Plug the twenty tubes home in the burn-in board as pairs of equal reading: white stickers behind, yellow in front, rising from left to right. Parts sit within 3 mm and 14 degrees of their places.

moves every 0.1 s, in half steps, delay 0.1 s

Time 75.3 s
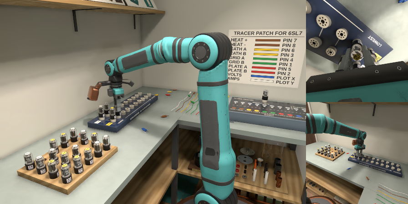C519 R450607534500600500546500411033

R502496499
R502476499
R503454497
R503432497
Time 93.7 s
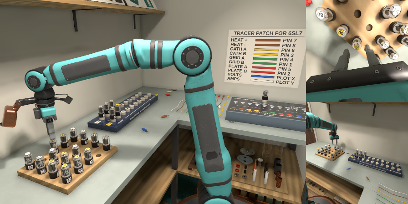C519 R396604450500600500555500416041

R503556500
R503534500
R503518500
R500506500
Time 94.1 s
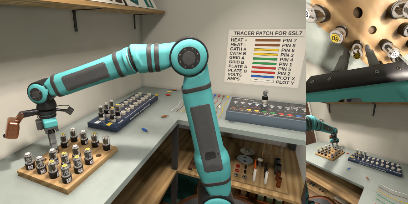C519 R396614450500600500555500416041

hold
hold
R503498500498500501460
R503496500498500501460
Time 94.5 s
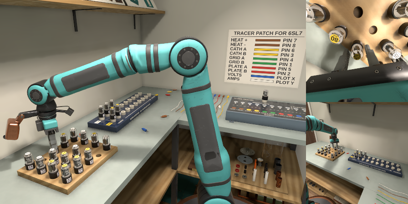C519 R396615450500600500555500416041

R503496500500500500467
hold
hold
hold
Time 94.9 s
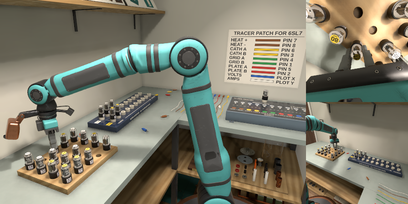C519 R396614450500600500555500416028

R502470499
R502442499
R503408500
R504394505500498500500
